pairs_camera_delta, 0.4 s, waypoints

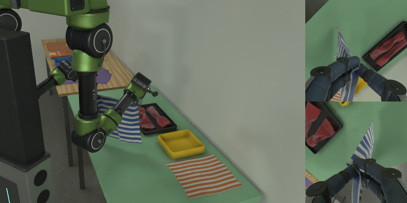R -74 10 1645, -17 63 76, -25 71 -65, 0, tips 0 -5 146, 12 3 148, -12 3 147. L -307 -39 1732, 32 72 62, 34 -70 63, 0, tips 0 5 146, 12 -3 147, -12 -5 147. Base. Camera 1014, 3 -90 -43

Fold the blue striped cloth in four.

R: position x=-2 y=+2 z=-4 rotation rx=-0.2 ry=+0.0 rz=-0.1 thumb thumb_x=+0 thumb_y=+17 thumb_z=-10 index index_x=+0 index_y=-15 index_z=-8 middle middle_x=+0 middle_y=-14 middle_z=-7 | L: position x=-2 y=+2 z=-4 rotation rx=-0.2 ry=+0.0 rz=-0.1 thumb thumb_x=+0 thumb_y=-18 thumb_z=-10 index index_x=+0 index_y=+14 index_z=-7 middle middle_x=+0 middle_y=+15 middle_z=-7 | base forward=+0 left=+0 turn_left=+0.0
